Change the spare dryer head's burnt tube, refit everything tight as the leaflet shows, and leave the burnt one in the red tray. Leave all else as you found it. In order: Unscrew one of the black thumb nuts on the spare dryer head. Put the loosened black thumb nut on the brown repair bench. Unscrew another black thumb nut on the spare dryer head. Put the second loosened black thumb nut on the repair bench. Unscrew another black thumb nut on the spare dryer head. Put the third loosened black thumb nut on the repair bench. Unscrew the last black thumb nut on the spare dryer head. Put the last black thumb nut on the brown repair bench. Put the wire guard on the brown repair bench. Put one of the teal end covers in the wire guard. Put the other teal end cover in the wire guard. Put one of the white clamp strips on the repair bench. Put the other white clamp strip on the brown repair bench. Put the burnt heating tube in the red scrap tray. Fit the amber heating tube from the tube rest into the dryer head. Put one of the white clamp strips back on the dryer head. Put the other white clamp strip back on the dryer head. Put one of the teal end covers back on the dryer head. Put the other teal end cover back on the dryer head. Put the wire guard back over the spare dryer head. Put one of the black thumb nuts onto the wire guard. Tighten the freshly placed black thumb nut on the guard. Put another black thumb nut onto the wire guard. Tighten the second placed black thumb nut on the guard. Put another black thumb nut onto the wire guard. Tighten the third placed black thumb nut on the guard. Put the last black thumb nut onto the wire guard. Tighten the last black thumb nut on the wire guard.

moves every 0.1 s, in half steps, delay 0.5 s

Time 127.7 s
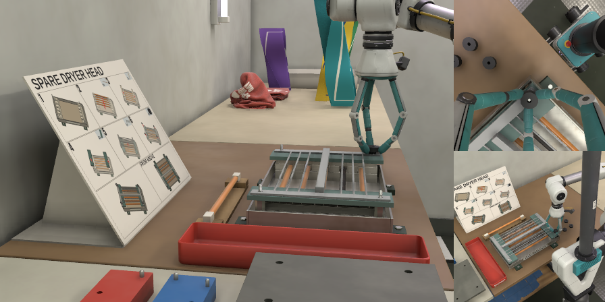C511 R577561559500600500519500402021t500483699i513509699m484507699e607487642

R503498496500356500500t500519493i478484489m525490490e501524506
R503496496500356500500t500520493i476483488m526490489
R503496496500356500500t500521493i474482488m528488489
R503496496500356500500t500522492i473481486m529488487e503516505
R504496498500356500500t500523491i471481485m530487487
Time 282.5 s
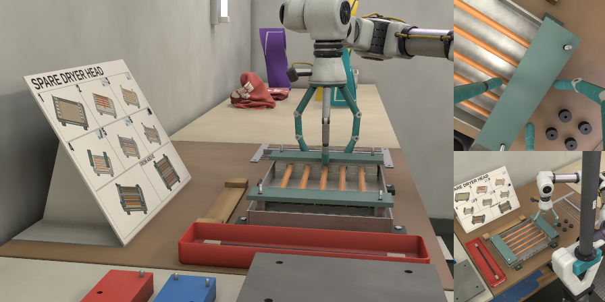C511 R554565563501600499520501598091t500446699i543526700m456526699e597507639

R503448496
R503456496503500501500
R503470496
hold
R501494497
hold
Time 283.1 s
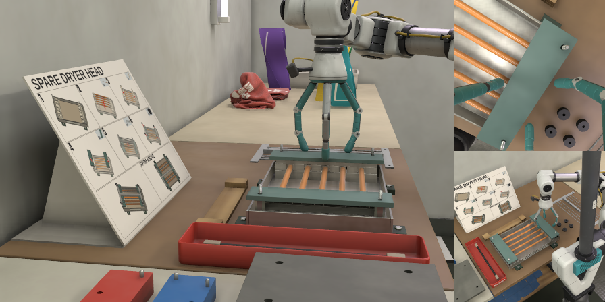C511 R554561563500600499520501598090t500448699i545526699m456526699e597505639

hold
R505502522t500506500i495497500m505497500e529498521
R510506551t500511500i490494500m510494500
R517510590t500512500i490494500m510494500
R520514618t500512500i490494500m510494500
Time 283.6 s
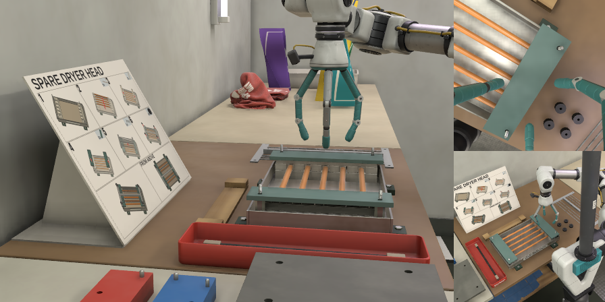C511 R554556563500600500520500598090t500448699i545526699m456526699e597503638

R523516637t500512500i490494500m510494500
R525518645t500512500i490494500m510494500
R527518648t500506500i495497500m505497500
R527518648t500505499i494497499m506497499
R526518646t500502500i498499500m501499500
R525518645502502499500t500501500
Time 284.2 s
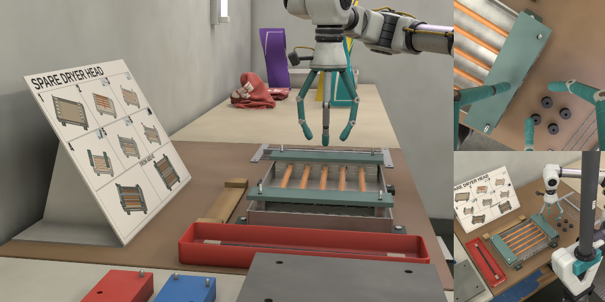C511 R556558579500600500519500598061t500463700i533519699m468519699e612505648

R525518640t500505499i495497499m505497499e596506516
R523522632t500502500i499499500m501499500e581502510
R520526609t500502500i498499500m502499500
R515526582t500505499i493496499m506497499
R509520549t500499501i500500501m500500501
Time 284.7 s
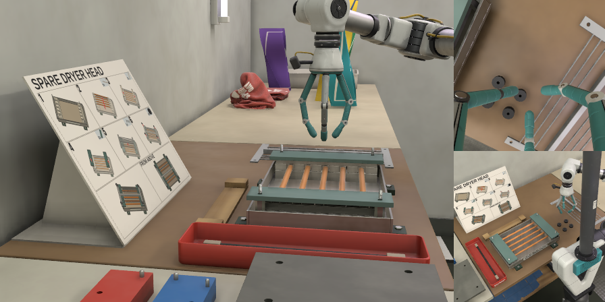C511 R560563610500600499520501598040t500474699i523513699m477513699e637509656

R505510522t500498501
Rt500496501
Ri502501500
hold
hold
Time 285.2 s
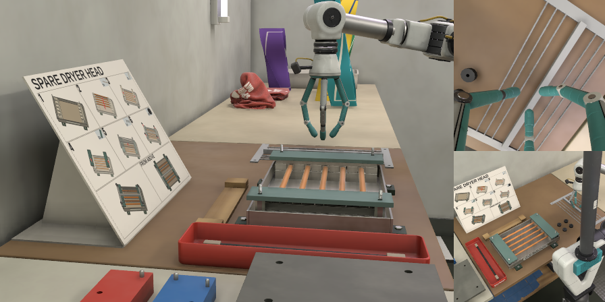C511 R564568634500600499520501598029t500479698i518510699m482511698e649509657

Rt500504500i505503500m496503500
hold
Rt500504500i505503500m495503500
Rt500504500i505503500m495502500
Ri505503500m495502500
Ri505503500m495503500
Ri504502500m495503500
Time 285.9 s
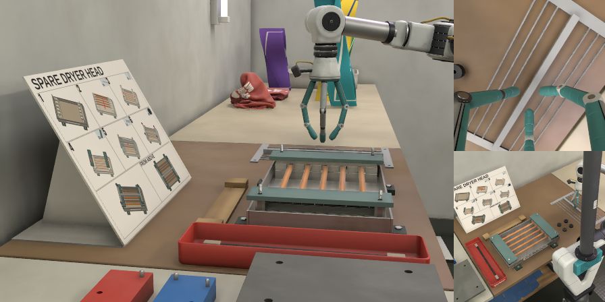C511 R564569636500600500520500598038t500478699i524514700m477513700e650509657

hold
hold
hold
R501514497
R501530497
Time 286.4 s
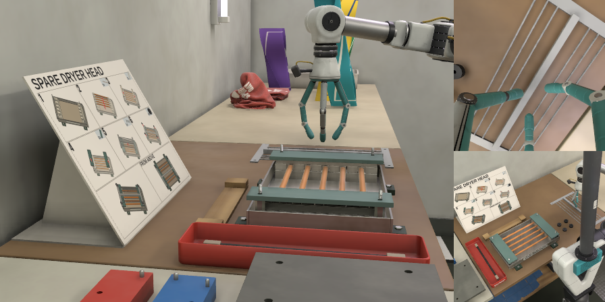C511 R564569636500600500520500598046t500483699i531518700m470517700e650509657

R501538497
R501536497
R501532497
R503528496
R501520497
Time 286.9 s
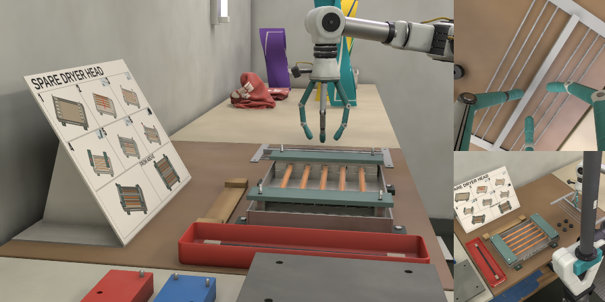C511 R564571636500600500520500598049t500483699i533519700m467519700e650510657

hold
hold
hold
hold
Rt500512497i492495500m508495500
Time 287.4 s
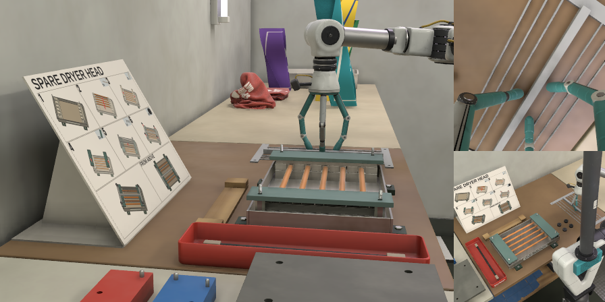C511 R564578636500600500520500598049t500483699i533519700m467519700e650511657

hold
Rt500512497i492496500m508495500
Rt500511496i495497500m505497500
R504496498t500512495i493496499m507496499
Ri491493498m509494498
Ri491491498m510491497
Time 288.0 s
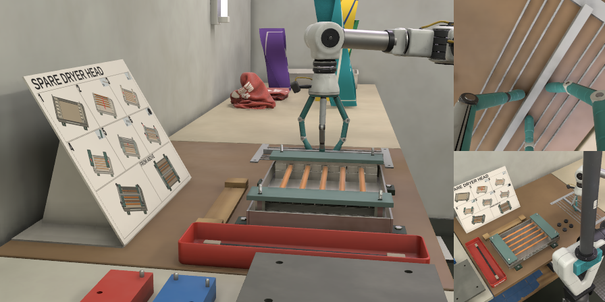C511 R564579636500600500520500598035t500491698i527515700m473515700e650511657

Ri492488497m508489497
Ri494487497m506487497
Ri495487497m505487497
hold
hold
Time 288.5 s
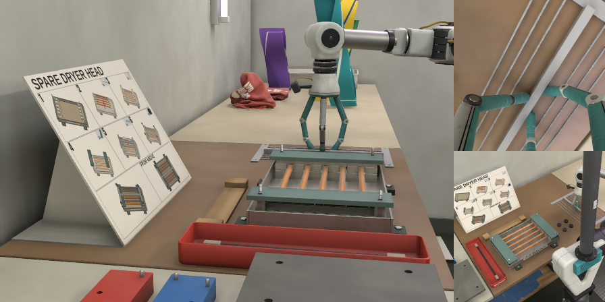C511 R564579636500600500520500598028t500494696i523516700m478516700e651511657

hold
hold
R500494496
hold
hold
R501494497
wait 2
R501488497
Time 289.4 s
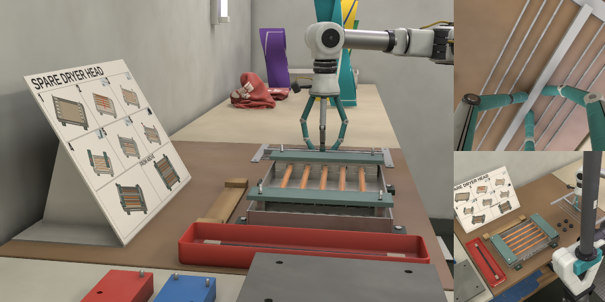C511 R564579636500600500520500598028t500491697i523513700m478513699e650511657

R501482497
R501472497
R501466497
R501458497
R501458497
R501468497
hold
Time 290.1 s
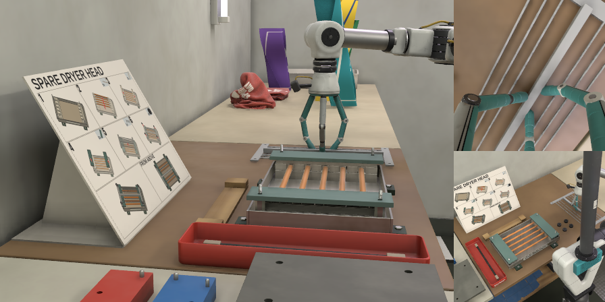C511 R564578636500600500520500598028t500491697i523513700m478513699e650511657

hold
hold
hold
R501468493
R499440480500504500500
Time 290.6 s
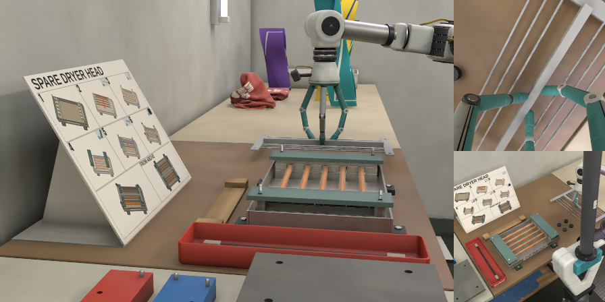C511 R564571636500600500520500598028t500491697i523513700m478513699e650510657

R492416446500520500500
R486414406500540500500e448476495
R479432371500556500500
R475454351500562500500
R474474340500564500500
R472484337500566500500e389488472
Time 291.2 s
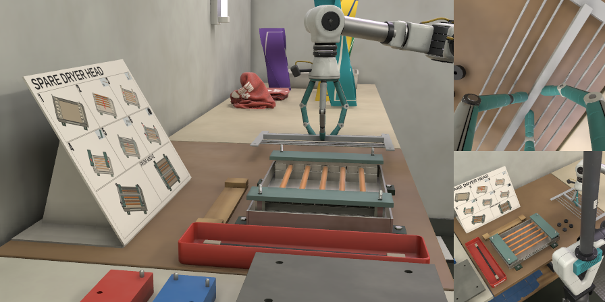C511 R564566635500600500522500598028t500491697i523513700m478513699e647509657

R474488336500566500500e385484464
R474490336500566500500e381484456
R474490336499566498500e378482446
R474490336499568498500e377480435
R474490336500568500500
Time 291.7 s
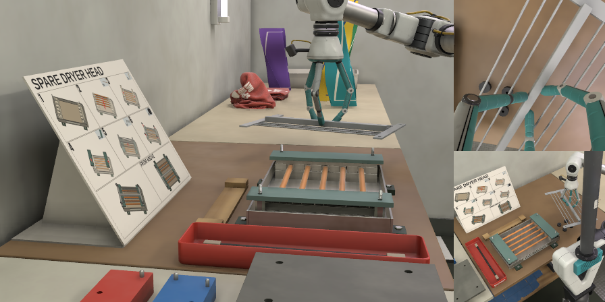C511 R559555607500600500558500582028t500491697i523513700m478513699e628505654

R474490336500566500500
R474492336500566500500
R473492338500566500500
R475494342500564500500
R476498353500560500500e417480394
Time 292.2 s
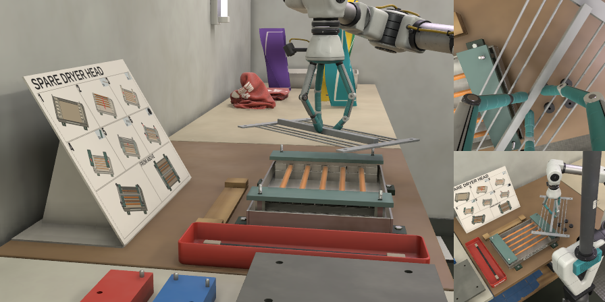C511 R553554574501600501589499546028t500491697i523513700m478513699e601500641

R481506375500550500500e436486411
R486512402499538503500
R493510438499522503500
R498504470
R501500488498504501500
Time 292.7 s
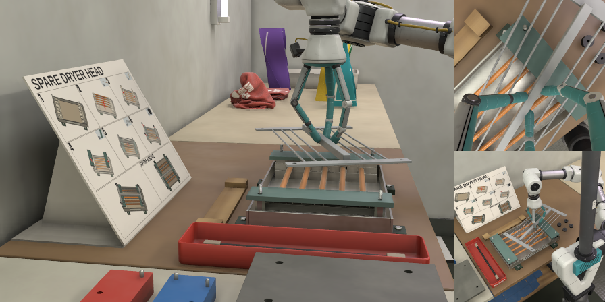C511 R548553540501600501600499501028t500491697i523513700m478513699e577496617

hold
hold
hold
hold
hold
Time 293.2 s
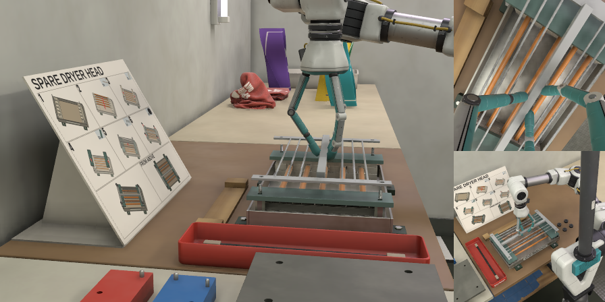C511 R545555524501600501598499480028t500491697i523513700m478513699e571494608

R502498499
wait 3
R503498496
hold
R503502496
R503504496
R501508497
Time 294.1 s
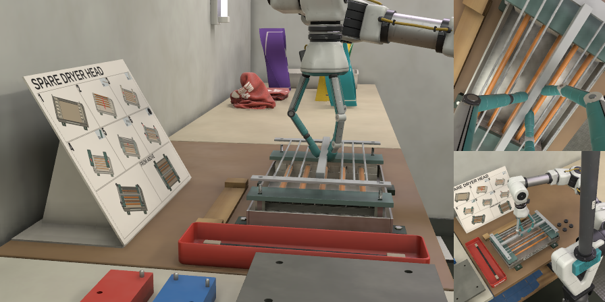C511 R545556524501600500598499479028t500491697i523513700m478513699e571495608

R501512497
R501522497
R502528499
R504522498
hold
hold
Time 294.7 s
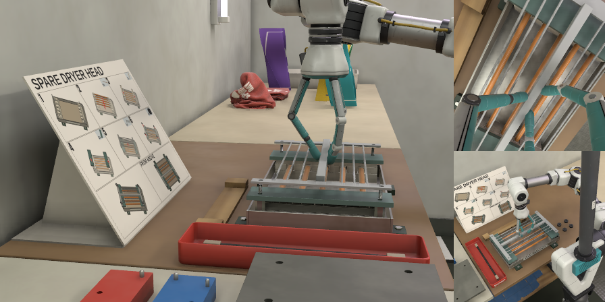C511 R545557524501600500598499479028t500491697i523513700m478513699e571496608

R501498497
hold
R501498497
Rt500494500i508505500m492505500
Rt500495499
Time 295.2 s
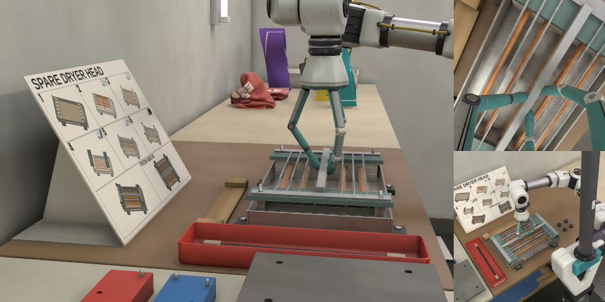C511 R545561524501600500598499479028t500491697i523513700m478513699e571498608

Rt500495499i508505500m492505500
R501500497t500496500i508505500m491505500
Rt500497502i504502500m495502500
Ri502501500m498501500
Rt500499502
hold
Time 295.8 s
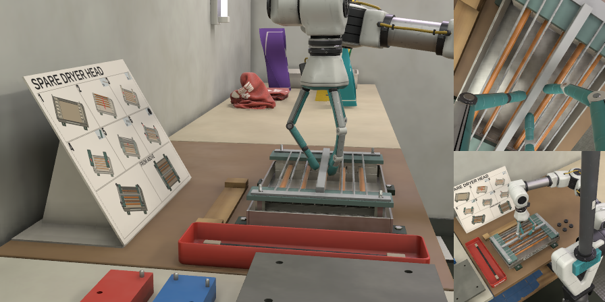C511 R545562524501600500598499479042t500486696i530517700m471517699e571498608

Rt500499501
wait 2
R502476499t500494500i495497500m504497500
R504452503500498500500i490494500m509494500
R510430529500484500500i490494500m510494500
R520426562500468500500t500499500i499500500m501500500
R531442599500448500500t500506499i495497499m504498499
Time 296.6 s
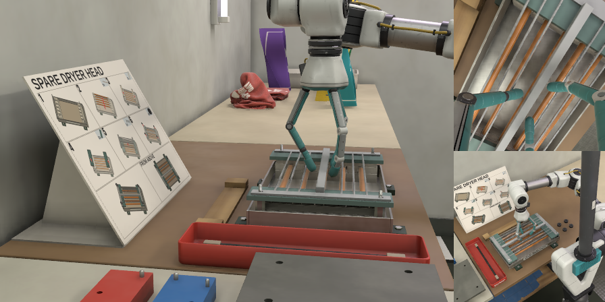C511 R545562524501600500598499479051t500482699i533519699m467519699e571498608

R540466626500432500500t500500501i498499500m502499500
R543490640500422500500i496497500
R544504646500418500500t500497501i498499501m503498501e611516616
R544510646500416500500i498499500e624508610
R545510645500416500500m502499500e630512600
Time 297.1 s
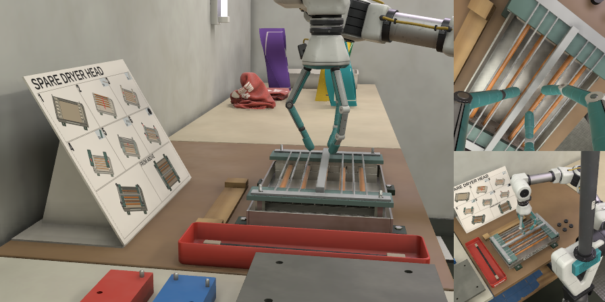C511 R548550533501600500600499494042t500478699i525515699m474515699e576494615

R545512645500416500500e633524589
R544516644503416501500
R543522640503418501500
R540532630503422501500
R534548611502430499500
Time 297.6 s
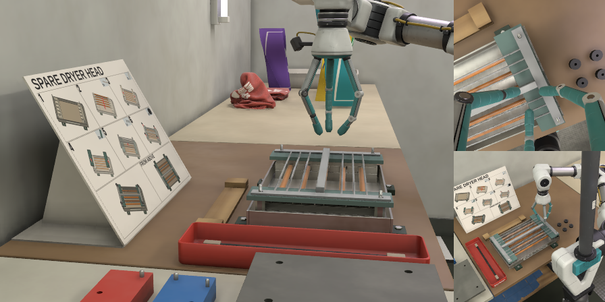C511 R556550563500600499587500550034t500477700i520512700m479512700e599497639

R528564589502438499500
R520572557500458500500
R512570532
R506550512
hold
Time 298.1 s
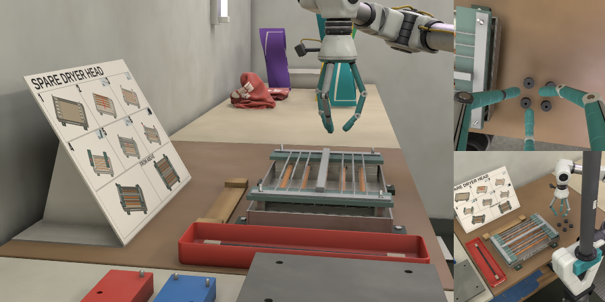C511 R564556592500600499546501589034t500477700i520512699m480512699e625504653

hold
hold
hold
R501514497
R502530499
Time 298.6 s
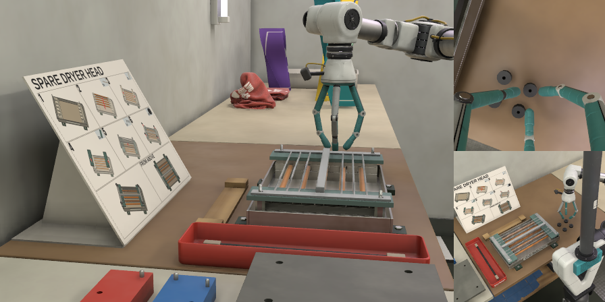C511 R566569600500600499529501596034t500477700i520512699m480512699e635509655

R502540499
R502538499
R501534497503500501500e508504503
R501528497
R501518497
R501508497500500500500
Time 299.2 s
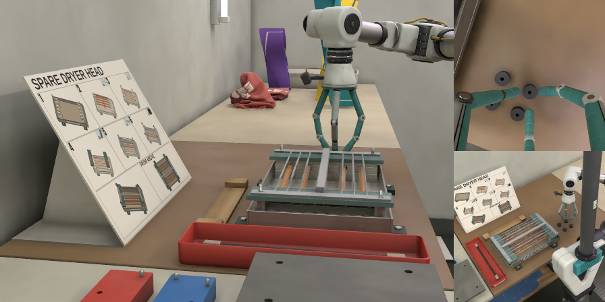C511 R566572600500600499529501596034t500477700i520512699m480512699e635510656

hold
hold
hold
Rt500506500i496498500m504497500
hold
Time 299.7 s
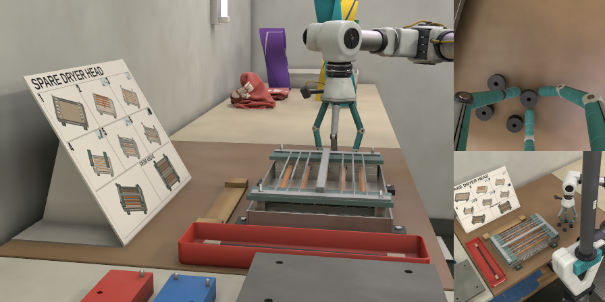C511 R566579601500600500529500596034t500477700i520512699m480512699e635511656

Rt500506500i496498500m504498500
Rt500506500i496497500m504498500
Rt500501500i496497500m501500500
Rt500505498i494496498m506496498
Rt500510496i488493495m513492495
Rt500515494i483490492m518489492
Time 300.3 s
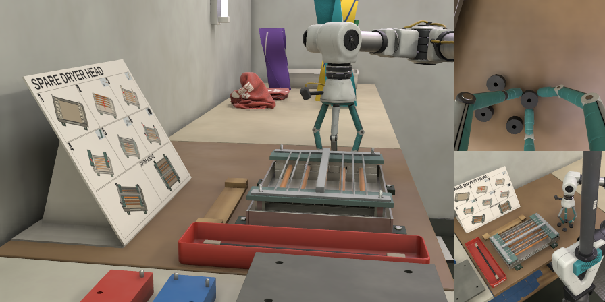C511 R566579601500600500529500596026t500482700i517510699m483510699e635511656

Rt500514495i483491493m518489493
hold
Rt500512496
Rm517490493
R501486497500496500500
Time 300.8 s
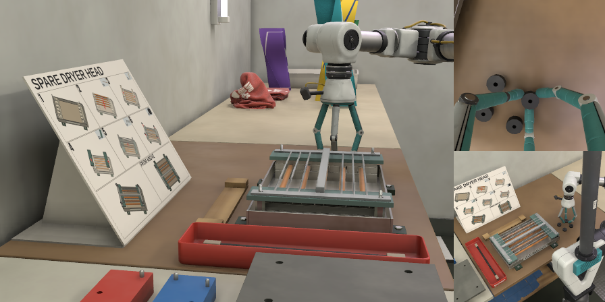C511 R566579601500600500529500596022t500485699i515509699m484509699e635511656

R501466497500488500500
R501434493500468500500
R500400487500444500500
R500380464500424500500
R496378435500410500500
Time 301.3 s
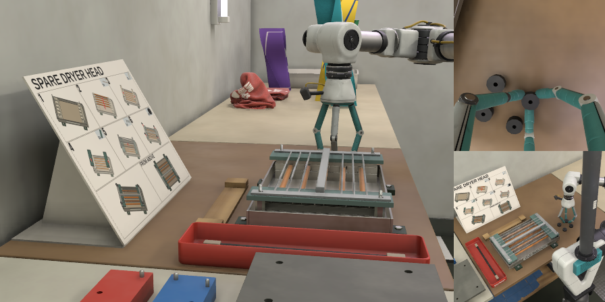C511 R566579601500600500528500596021t500485699i515509699m484509699e635511656

R495398402500404500500e415464474
R492430374502402499500e393466463
R493460355502402499500e381474451
R492482344502402499500e372482440
R490494341500402500500i484492494m518489493e371490429
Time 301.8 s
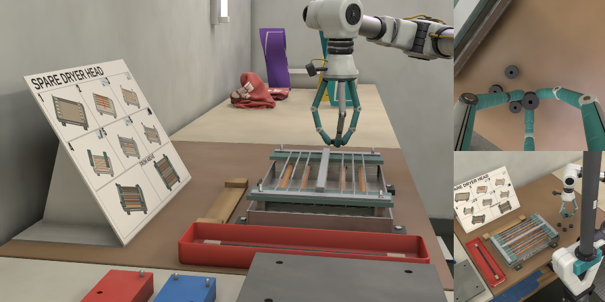C511 R566560596499600499489500599021t500485699i515509699m484509699e630506654

R490498341499402498500e373494419
R490500341497402499500e384478409
R491500343497402499500e393468400
R493500342498402501500e397474391
R491502343498402501500e401486382
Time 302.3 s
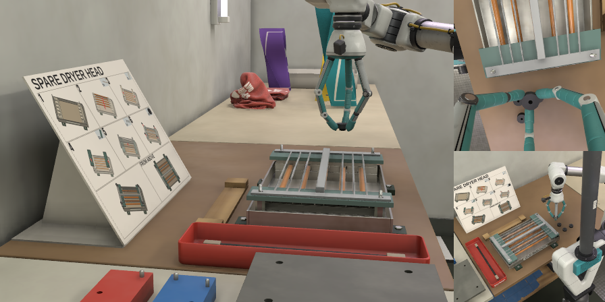C511 R564551567500600501427499568021t500485699i515509699m484509699e604500643

R491502343498402501500
R490502341498402501500
R492500340498402501500
R492500340498402501500
R491500343498402501500
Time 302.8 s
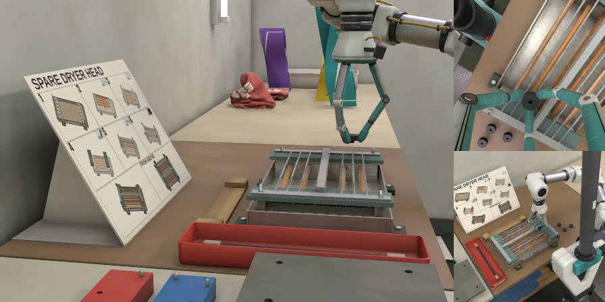C511 R562552535500600500400500503021t500485699i515509699m484509699e579495619

R492502344498404501500
R492502358498414501500
R495502381498430501500
R497500416498452501500
R499500454498472501500
